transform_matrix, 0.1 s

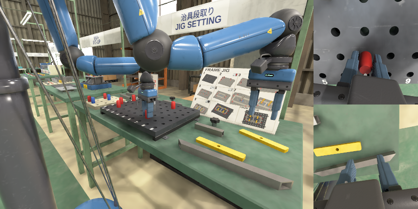R 397 -500 162, 0 0 -100, 0 -100 0, 42. L 342 -68 63, 0 0 -100, -20 -98 0, 29. Base. Camera -103 -557 306, 69 66 -29, 69 -72 0
right matrix: 1.000 0.000 -0.001 0.397 0.000 -1.000 0.000 -0.500 -0.001 0.000 -1.000 0.162; gripper: 0.042
left matrix: 0.979 -0.204 -0.001 0.342 -0.204 -0.979 -0.002 -0.068 -0.001 0.002 -1.000 0.063; gripper: 0.029
base: 0.000 0.000 0.000

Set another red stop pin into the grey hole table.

right matrix: 1.000 0.000 0.000 0.397 0.000 -1.000 0.000 -0.500 0.000 0.000 -1.000 0.162; gripper: 0.043
left matrix: 0.979 -0.204 -0.001 0.342 -0.204 -0.979 -0.002 -0.068 -0.001 0.002 -1.000 0.062; gripper: 0.040
